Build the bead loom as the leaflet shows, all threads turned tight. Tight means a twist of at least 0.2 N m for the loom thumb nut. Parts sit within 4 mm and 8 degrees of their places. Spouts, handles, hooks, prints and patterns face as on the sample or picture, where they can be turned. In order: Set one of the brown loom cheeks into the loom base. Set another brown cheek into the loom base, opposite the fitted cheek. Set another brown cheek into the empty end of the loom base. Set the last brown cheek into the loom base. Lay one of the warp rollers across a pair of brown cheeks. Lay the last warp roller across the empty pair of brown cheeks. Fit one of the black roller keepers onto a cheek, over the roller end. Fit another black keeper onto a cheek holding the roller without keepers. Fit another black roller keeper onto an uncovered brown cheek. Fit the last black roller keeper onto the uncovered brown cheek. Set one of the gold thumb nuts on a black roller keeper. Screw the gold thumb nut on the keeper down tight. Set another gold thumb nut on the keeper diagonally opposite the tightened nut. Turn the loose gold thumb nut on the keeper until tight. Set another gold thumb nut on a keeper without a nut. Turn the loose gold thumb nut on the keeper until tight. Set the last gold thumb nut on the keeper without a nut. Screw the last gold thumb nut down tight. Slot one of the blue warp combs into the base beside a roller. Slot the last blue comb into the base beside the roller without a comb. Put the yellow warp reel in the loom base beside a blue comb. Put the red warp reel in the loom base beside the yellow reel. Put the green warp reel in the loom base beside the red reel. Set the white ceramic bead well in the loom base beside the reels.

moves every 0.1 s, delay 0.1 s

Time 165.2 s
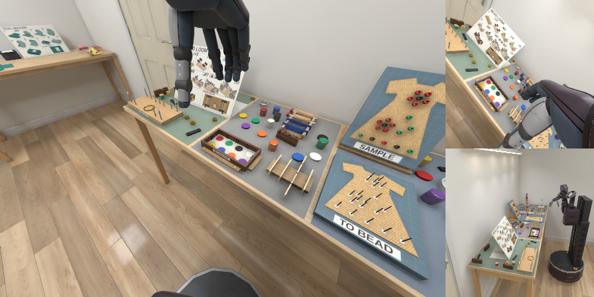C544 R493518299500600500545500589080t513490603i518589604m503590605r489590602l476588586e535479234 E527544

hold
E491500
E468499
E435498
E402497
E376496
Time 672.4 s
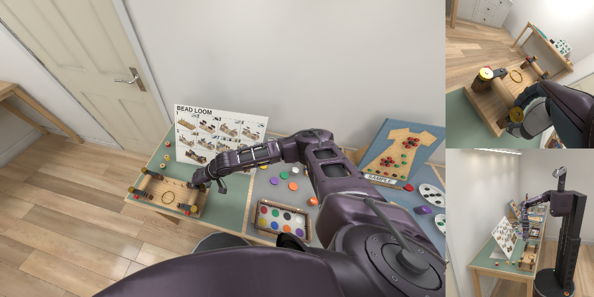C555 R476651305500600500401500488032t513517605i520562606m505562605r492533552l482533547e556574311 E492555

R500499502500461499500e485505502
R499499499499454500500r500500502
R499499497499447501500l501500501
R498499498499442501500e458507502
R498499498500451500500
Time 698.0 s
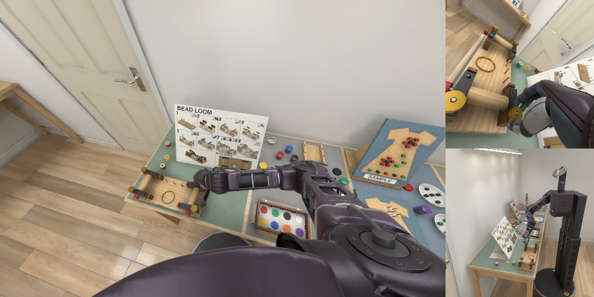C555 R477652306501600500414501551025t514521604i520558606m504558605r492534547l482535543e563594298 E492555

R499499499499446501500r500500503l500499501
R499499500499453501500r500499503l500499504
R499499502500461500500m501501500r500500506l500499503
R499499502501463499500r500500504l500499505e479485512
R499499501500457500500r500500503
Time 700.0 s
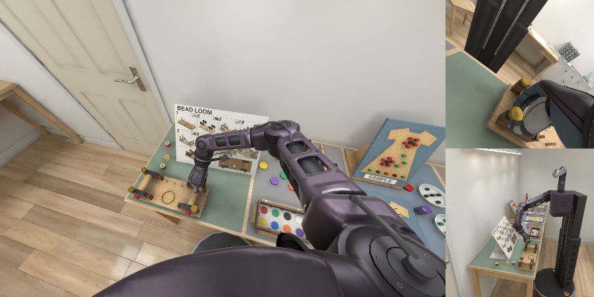C555 R477651306500600500456500410021t512522605i521555606m505556606r492534555l482533550e542579311 E492555

R500500500501541500500t504527489i498486495m499488494e531495499
R500500500501548500500t504527489i498486495r500500497l501500498
R499499500500547500500i497485495m500487495l501500498
R499499499499542500500t504524490i497485495r500500498e520495497
R499499498499540500500t503523491m500488495r500500498l500500498e522512489
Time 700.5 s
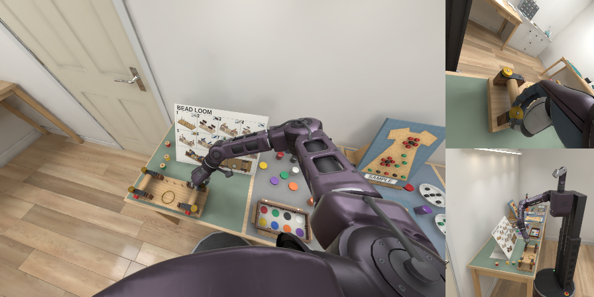C555 R477651306501600500408501462017t512525604i520555605m505555605r492534552l483533547e555575311 E492555

R499499498500541500500t503521493i498486496m500489496r500500498l500500498
R499500499501544500500t503519494i498489497m500491497r500500498
R499500500501548500500t504516495i498491497m500492497r500500498l500500498
R499499500501551500500t504514496i498492498m500493498r500501498
R500500501501554500500t504512497i498493498m500494498l500501498
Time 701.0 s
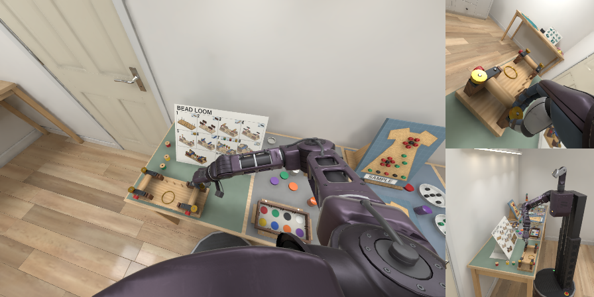C555 R476651306501600499406501534018t511524604i521554606m505556605r492534549l482533545e563594297 E492555

R500500501500553500500t503511497
R500499500500537500500t502511497m500495498r500501499
Rl500501499
Rt502512497m500494498
Rt502513496r499501499
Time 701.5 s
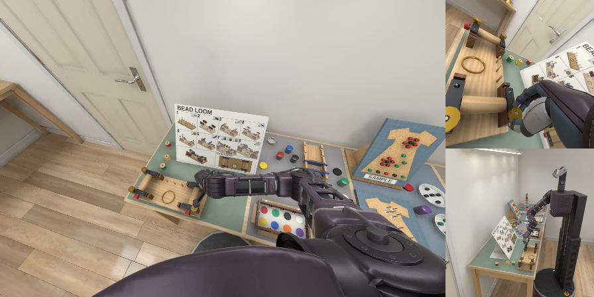C555 R477651306499600499441500581019t513523604i520555606m505555605r492535548l482535543e559606288 E492555

hold
R500500500500497499500t500507499i499495499m500497499
R500500500500492499500t500501500i500499500m500499500r501499500
R500500500500482500500t500498500i500502500m500502500
R500500499500469500500t500496500i500504500m500504500e513476518
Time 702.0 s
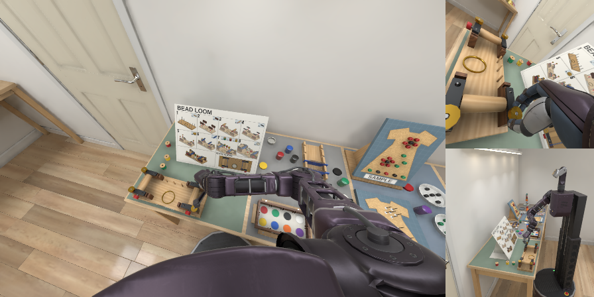C555 R477651306500600499436501576020t514522605i520555606m506556606r492535547l482535542e561604290 E492555

R500500499500459500500t499495500i500507500m500506500r500500501l500500501
R499500499500455500500i499506499m500506500r500499503l500498504
R499500499500454500500i500502499m500502500r499499506l500499503
R499500499499454500500l501499505
R499499499499456500500i500499500
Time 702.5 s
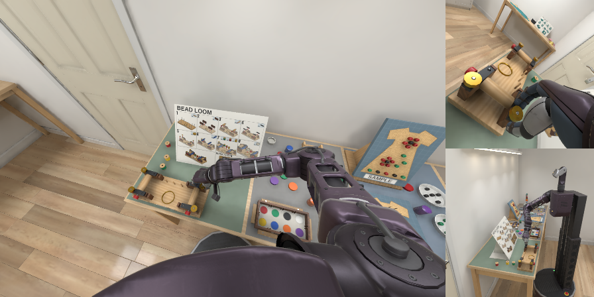C555 R477652306501600500401501516032t513517605i520562605m506562605r492534551l482534546e562585304 E492555

R499499501500459500500r500500502l500499503
R499499502500464500500t500501500r500500502l500499502
R499499500500477501500l500500501
R499499498l500500501
R499499498500498500500r500500501
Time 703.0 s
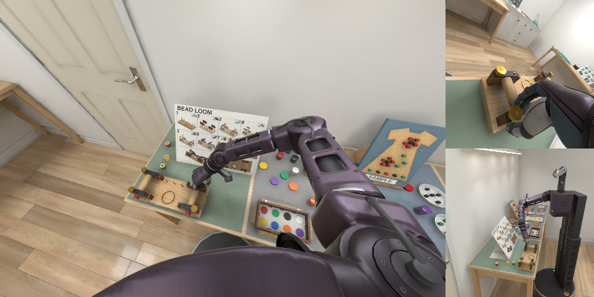C555 R477651306500600500408500460031t513518605i520561605m506561605r492534555l482533549e554575311 E492555

hold
R499500499
Rt500506500i500495500m500495500
R499500499500502500500
R499500499500505500500t500506500i500495500m500494500e500495502
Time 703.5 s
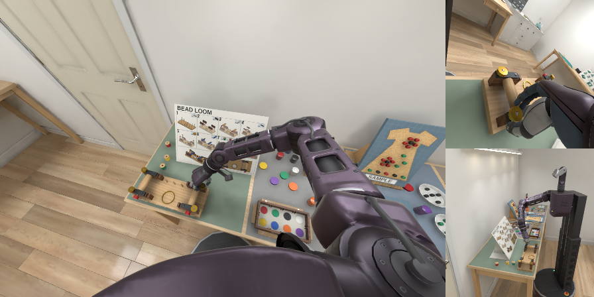C555 R477651306500600500408500460025t513521605i520559605m506559606r492534555l482533550e554575311 E492555

R499499499500509500500t500501500i500499500m500499500
R500500499500516499500t501512496i499494498m499494497r500500499l501500499e506498499
R500500499500525499500t502524491i498489497m499489495r500500497l501500498
R499500498500534500500t503527489i498487496m499487494
R498500498500542501500t503526488i498486495m500487494l501500498
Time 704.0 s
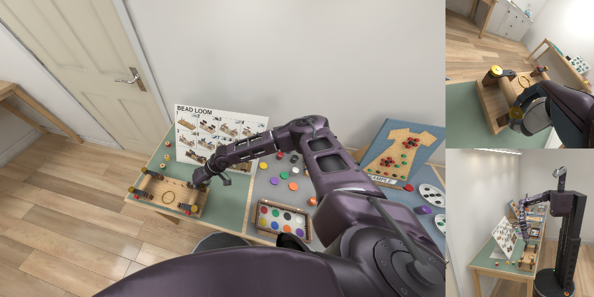C555 R477652306501600500401501486018t512525604i520556605m505556605r492534554l482533549e559577309 E492555

R498500499500547500500r500500498l501500498
R499499500500550500500t505525489i499488496m500487495r500500498
R499499501501550500500r500500498l500500498
R499499501501549500500
R499499500501539500500t505523491i497490497m499489496r500500498l500500498
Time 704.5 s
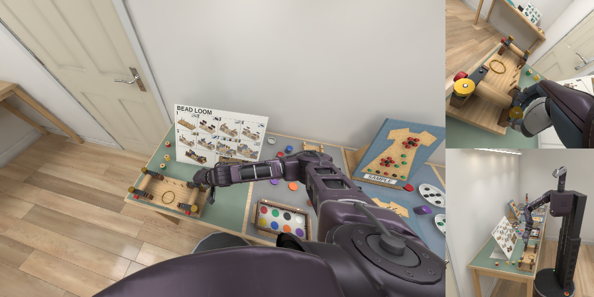C555 R477652306500600499421501562017t512525604i521555605m505556605r492533551l483533546e561601293 E492555

R500499500501521500500t504521492m499490496r500500498
Rt504520493i498491497r500501498l500501498
Rt503519494m500491497
Rt503518494r500501499
Ri498491497r500501499l500501499
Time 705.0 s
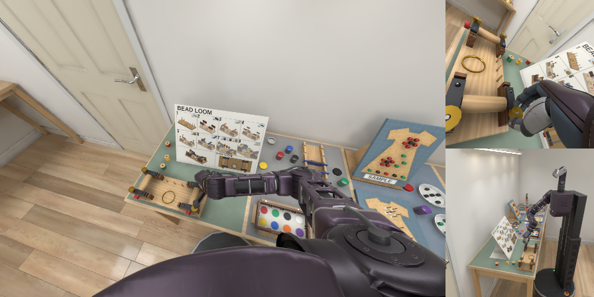C555 R477652306500600500441500580018t513525604i520556605m504556605r492535548l482534543e559605289 E492555

hold
R499499499500499500500t501509498i499495499m500496499
R499498499500496500500t500500501i501500500m500499500r500499501l500499501
R499498499500491500500t500498500i501502500m500502500
R499498499500485500500t500497500i500504500m500504500e507487511
R499499499500475500500t500496499i500505500m500505499
R499500500500461500500i500502500
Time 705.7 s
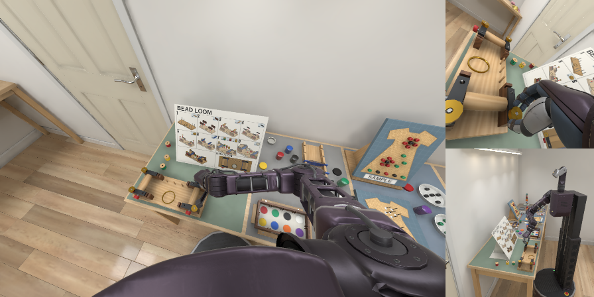C555 R477651306500600500429500570024t513522605i520559605m504559605r492534549l482533544e562600293 E492555

R499500499499452499500t500497500m500501500r500500502l500500501
R499500499499448500500i499500500r500500503l501499502e495449537
R499499500499451500500m501499500r500499503l501499504
R500499501500458501500r500500502
R500499501500464500500r500500502l500500502e473460524
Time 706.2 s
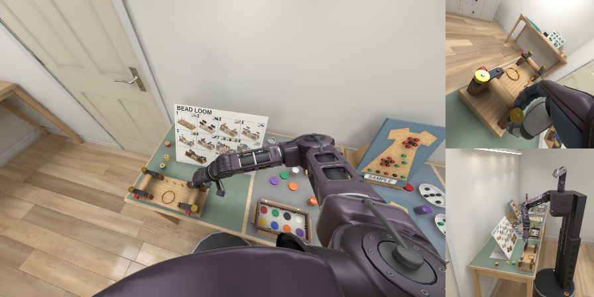C555 R477651306501600500400501497030t512518604i520560605m505561605r492533552l482532547e558577309 E492555

R500500502500465499500r500500502l500500502e480487510
R499499501500462500500
R499499497499460501500r500500502
R498498497499472501500l500500501
hold
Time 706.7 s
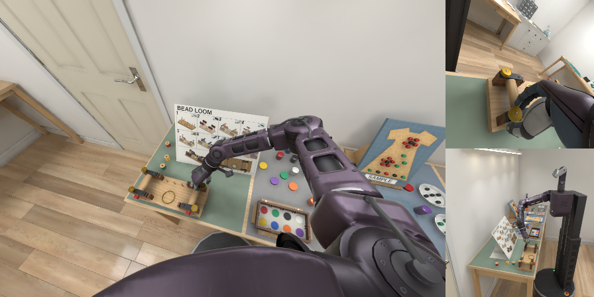C555 R477651306500600500421500439030t512518604i520560605m505561605r492533554l482532549e550576311 E492555

hold
hold
R500500499t500505500i500496500m500496500
R500500500
Rt500505500i500496500m500496500
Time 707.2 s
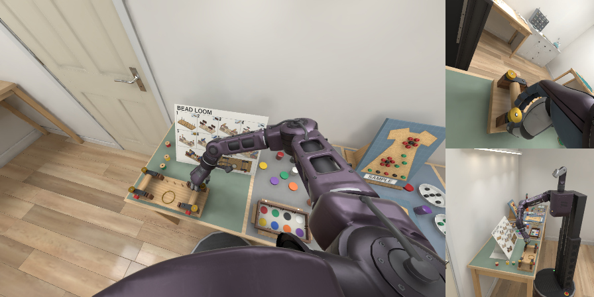C555 R477651306500600500424500435026t513520604i520559605m505559605r492533555l482532550e550577311 E492555

Rt500505500i500496500m500496500
Rt500499500i500496500m500501500
Rt500501500i501500500m500499500
Rt501513496i499495498m500494498r500501499l500501499
Rt502523492i499491497m499489496r500500498l501500498
Rt502520493m499491496r500500497
Rt502522492i499490497m500490496l501500498
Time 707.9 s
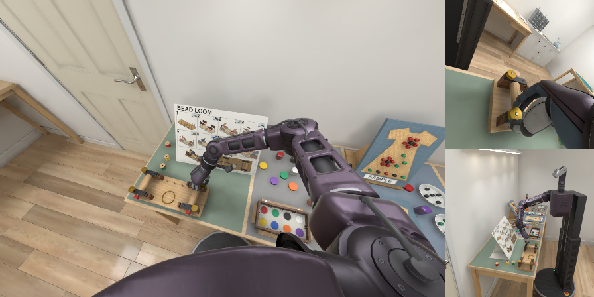C555 R477651306500600500424500436018t513524604i520555605m505556605r492534554l482533548e550577311 E492555

Rr500500498l500500498
Ri498489497m500490496r500500498l500500498
Rt502522492r500500498l500500498
R499499498t502523491i498489496m499489496r500500498
Rt502524491r499500498l500501498
Rt502524490i498488496
Rt502525490r500501498
Rt502526489m501489495r500501499l500501499
Rt502527489i498487496m501488495r500501499
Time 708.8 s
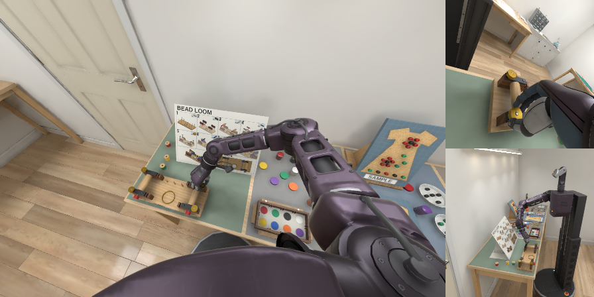C555 R477651306500600500424500436017t513524604i520555605m504555605r492534548l482534544e550576311 E492555

R499500498t502528488i498486495r500501499
R499500498500502500500t502530487i498485495m499486494l500501499
R499501498500503500500i498486495r500501499
R499502498500504500500t503530486
R499502499500505500500
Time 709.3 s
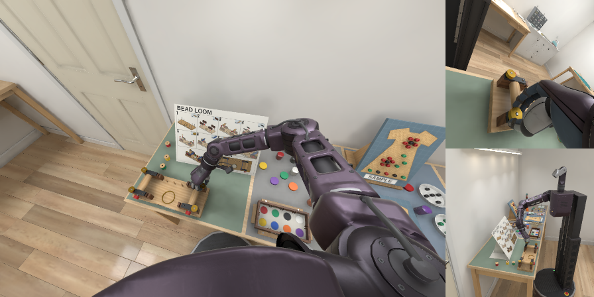C555 R477651306500600500421500438017t512524604i520554605m504555605r492535547l482535542e550577311 E492555

R499503499500507500500
R499503499500513500500
R499503499501523499500
R499503499501526499500
R499503499500523500500
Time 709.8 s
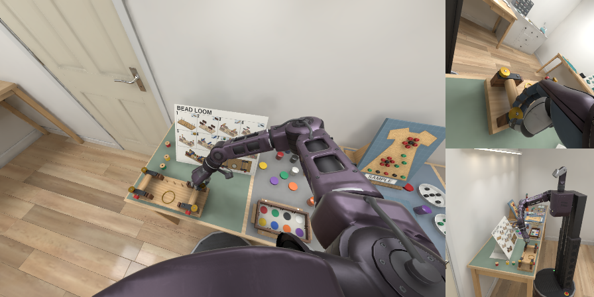C555 R477651307501600500407501462017t511525604i521553605m504555605r492535547l482535542e553574312 E492555

R499503499499519500500e504495501
R499503499500517500500
R499503499500516500500
R499503499500516500500
R499503500500517499500t508530487i497487495r499501500
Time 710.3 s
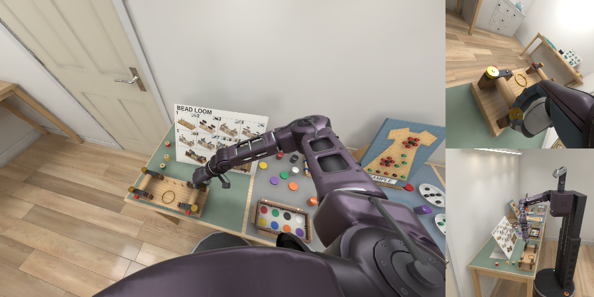C555 R477651306500600500400500491016t509525604i521553604m504555605r492535547l482535542e558576310 E492555

R499503500500517499500
R499503500500517500500
R500503500500517500500
R500503500500517500500
R499503500500517499500
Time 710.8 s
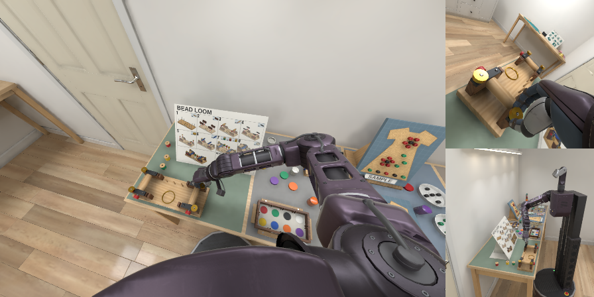C555 R477651306500600499402500519017t511524604i520553605m504555605r491536547l482535542e563586303 E492555

R500503500500517499500
R500502500500517500500
R500503500500516500500
R500503500500514500500
R500503500500512499500
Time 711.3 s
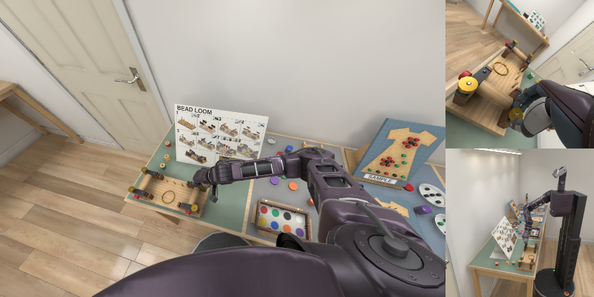C555 R477651306500600499411500545017t510525604i520553605m504555605r491536547l482535542e564594298 E492555

R500503500500511499500t509530487
R500502501500508500500
R500502501500505500500
hold
hold
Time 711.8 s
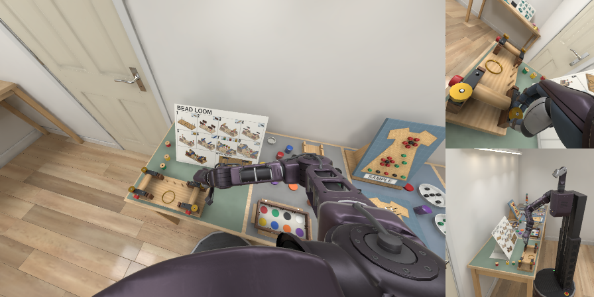C555 R477651306499600499416500554017t511525604i520553605m504555605r491536547l482535542e563596296 E492555

R500503500500503499500
R500503500500505499500
R500503500500507499500e498503498
R500503500500506500500
R500503500500504500500
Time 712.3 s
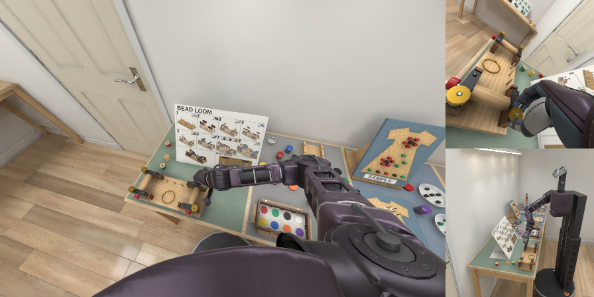C555 R477651306500600499420500560017t511525604i520553605m504555605r491536547l482535542e563597295 E492555

Rt510530486i497485494
hold
R500503500500501499500
hold
hold
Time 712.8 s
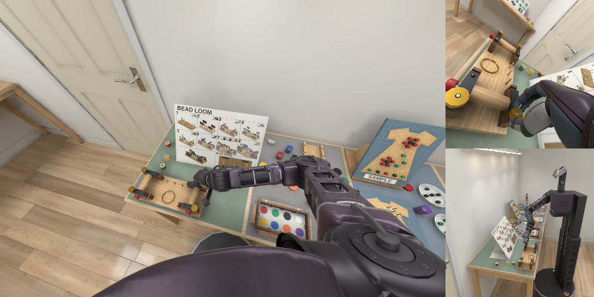C555 R477651306500600500421500561017t512525604i519554605m504555605r491536547l482535542e563598295 E492555

R500502500500505500500
R500502500500510500500
R500503500500513499500
R500503500500513499500
R501502500500513499500
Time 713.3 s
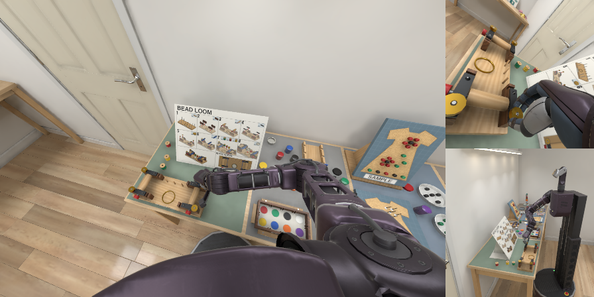C555 R477651306500600500430500572017t513525604i519554605m504555605r491536547l482535542e561601293 E492555

R501503500500513499500
R501503500500513499500t507529486m501486493
R501502500500512500500
R501502500500509500500
hold
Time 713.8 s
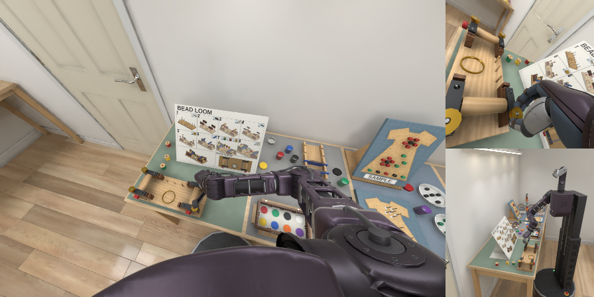C555 R477651306499600500444500583017t511525604i519554605m506556605r491536547l482535542e559605289 E492555

hold
hold
R501501501500496499500t505516495i499492497m499492497
R501500501500491499500t500501500i500499500m500499500
R501499500500489499500t500498500i500502500m500502500
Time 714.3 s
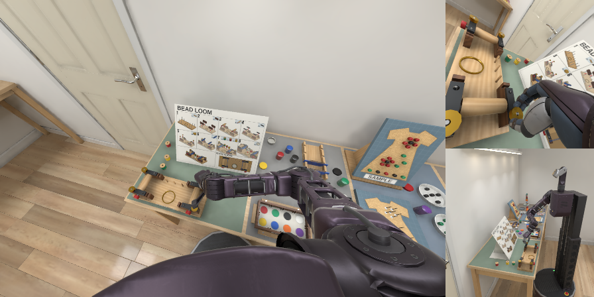C555 R477651306500600500440500580019t511524604i519555605m506557605r491536547l482535542e559604290 E492555

R501499500500491500500t500496500i499504500m501504500e505491508
R500499500500495500500t500496500i499504500m500504500
Rt500497500m500503500
Rm500499500
Rt501498500i501500500m500499500r500499502l500499502
Ri501500500r500499503
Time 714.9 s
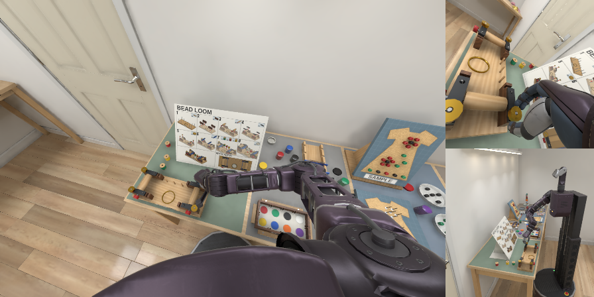C555 R477651306500600500434500575028t511519604i519560605m506560605r491536547l482535543e561601292 E492555

Ri501501500m499501500r500498506l501498505
Rl500499503
R499501500r500500503l500500502
Rt501499500r500500502l500500501
R499501500l501500501
